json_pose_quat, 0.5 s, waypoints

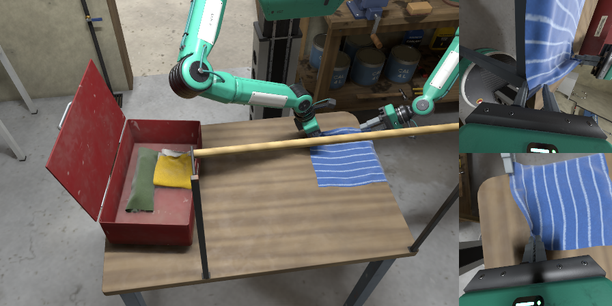R 375 32 41, 1 44 -90, 100 -2 0, 2. L 344 236 2, -13 -82 -56, -10 -55 83, 31. Base. Camera 1270 -420 1091, -63 10 -77, 16 99 0
{"right": {"position": [0.375, 0.032, 0.041], "rotation": [0.157, -0.697, -0.681, -0.162], "gripper": 0.002}, "left": {"position": [0.344, 0.236, 0.002], "rotation": [0.469, 0.879, -0.076, -0.034], "gripper": 0.031}, "base": [0.000, 0.000, 0.000]}

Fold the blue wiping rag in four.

{"right": {"position": [0.375, 0.033, 0.040], "gripper": 0.003}, "left": {"position": [0.344, 0.242, 0.005], "rotation": [0.469, 0.879, -0.075, -0.034], "gripper": 0.026}}
